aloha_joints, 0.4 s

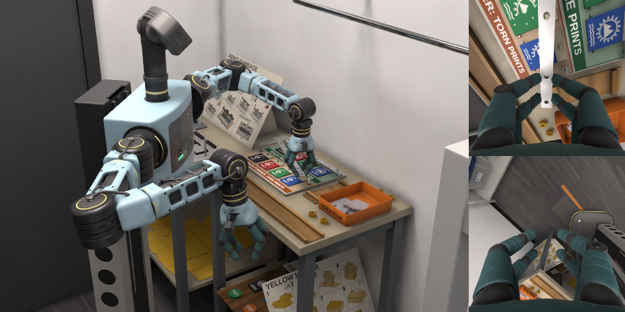R joints 89 88 -79 137 90 -90 -131, 364 -298 191, 17 0 -98, -98 0 -17, 30, tips 19 -23 131, 19 23 131, -19 23 131, -19 -23 131. L joints 55 83 -67 115 -99 81 58, 394 372 63, 0 0 -100, 90 43 0, 11, tips 18 13 130, 19 -14 131, -19 -14 131, -19 13 131. Torso joints 736. Base. Camera 636 -1456 1018, -22 87 -44, 97 24 -2
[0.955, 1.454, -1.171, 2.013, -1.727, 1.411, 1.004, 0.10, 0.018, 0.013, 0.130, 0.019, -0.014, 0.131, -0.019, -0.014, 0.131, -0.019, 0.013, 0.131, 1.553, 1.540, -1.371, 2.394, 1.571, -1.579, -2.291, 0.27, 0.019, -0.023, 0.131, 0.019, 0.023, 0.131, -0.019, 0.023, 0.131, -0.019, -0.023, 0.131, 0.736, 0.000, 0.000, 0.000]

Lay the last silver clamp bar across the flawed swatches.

[0.927, 1.461, -1.171, 1.870, -1.719, 1.374, 1.180, 0.00, 0.019, -0.012, 0.116, 0.019, 0.027, 0.100, -0.019, 0.028, 0.099, -0.019, -0.026, 0.102, 1.553, 1.540, -1.371, 2.394, 1.572, -1.579, -2.292, 0.27, 0.019, -0.023, 0.131, 0.019, 0.024, 0.131, -0.019, 0.023, 0.131, -0.019, -0.023, 0.131, 0.736, 0.000, 0.000, -0.001]
